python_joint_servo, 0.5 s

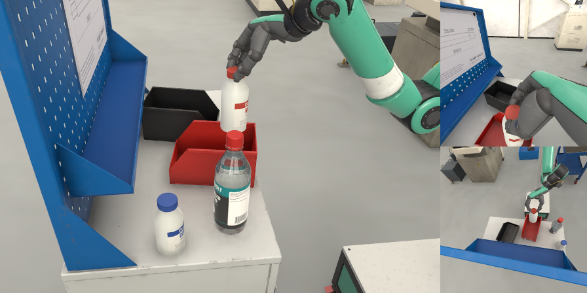R joints -6 35 104 -42 -106 82, 762 -70 298, 53 0 -85, 0 -100 0, 34, tips 21 29 153, 30 84 154, 5 83 154. Camera 905 718 631, -11 -82 -57, -99 12 2
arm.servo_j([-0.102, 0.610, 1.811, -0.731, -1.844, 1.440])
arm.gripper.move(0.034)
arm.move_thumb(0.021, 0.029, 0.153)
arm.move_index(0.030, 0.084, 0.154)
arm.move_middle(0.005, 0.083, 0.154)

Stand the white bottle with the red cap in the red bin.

arm.servo_j([-0.105, 0.468, 1.728, -0.715, -1.674, 1.585])
arm.gripper.move(0.019)
arm.move_thumb(0.023, 0.052, 0.147)
arm.move_index(0.030, 0.070, 0.150)
arm.move_middle(0.006, 0.076, 0.151)
